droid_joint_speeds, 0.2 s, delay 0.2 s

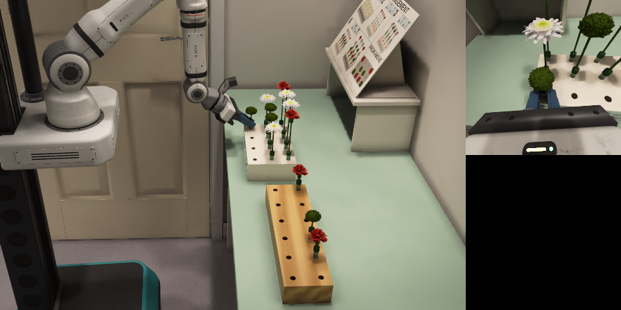R joints -18 49 130 12 -52 0, 588 130 882, 79 8 -60, 10 -99 0, 13. Torso joints 583. Base. Camera 346 -1439 1750, 10 84 -53, 99 -11 2

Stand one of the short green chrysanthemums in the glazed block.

[0.00, 0.00, 0.00, 0.00, 0.00, 0.00, 0.71, 0.000, 0.000, 0.000, 0.00]
